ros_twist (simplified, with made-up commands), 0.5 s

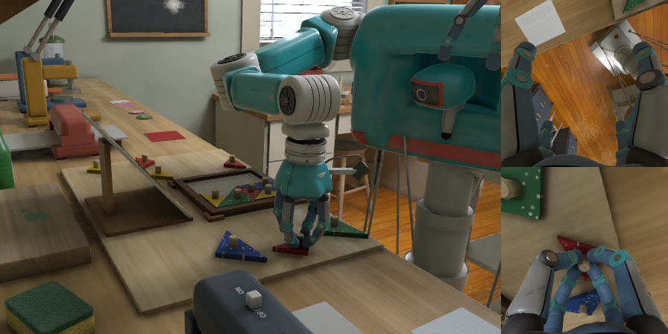R 500 -99 32, 0 0 -100, 100 -3 0, 11, tips 0 -12 123, 13 0 123, 0 12 123, -13 0 123. L 413 127 316, 0 0 -100, 0 -100 0, 126, tips 0 73 123, 73 0 123, 0 -73 123, -73 0 123. Base. Camera 1102 227 368, -78 -54 -31, -58 81 3

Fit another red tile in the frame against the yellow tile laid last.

right_twist: {linear: {x: -0.013, y: -0.039, z: 0.088}, angular: {x: 0.00, y: 0.00, z: -0.01}}
right_gripper: {position: 0.000}
right_thumb: {thumb_x: 0.000, thumb_y: 0.016, thumb_z: -0.009}
right_index: {index_x: -0.020, index_y: 0.000, index_z: -0.012}
right_middle: {middle_x: 0.000, middle_y: -0.021, middle_z: -0.013}
right_ring: {ring_x: 0.021, ring_y: 0.000, ring_z: -0.011}
left_twist: {linear: {x: 0.000, y: 0.000, z: 0.000}, angular: {x: 0.00, y: 0.00, z: 0.00}}
left_gripper: {position: 0.126}
left_thumb: {thumb_x: 0.000, thumb_y: 0.000, thumb_z: 0.000}
left_index: {index_x: 0.000, index_y: 0.000, index_z: 0.000}
left_middle: {middle_x: 0.000, middle_y: 0.000, middle_z: 0.000}
left_ring: {ring_x: 0.000, ring_y: 0.000, ring_z: 0.000}
cmd_vel: {linear: {x: 0.000, y: 0.000}, angular: {z: 0.000}}
